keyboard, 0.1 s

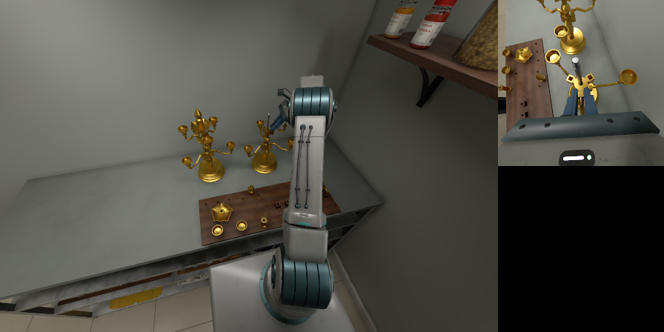R 116 525 715, -58 81 -4, -8 0 100, 11. Base. Camera 783, 0 75 66, 100 0 0

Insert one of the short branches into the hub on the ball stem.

> z14
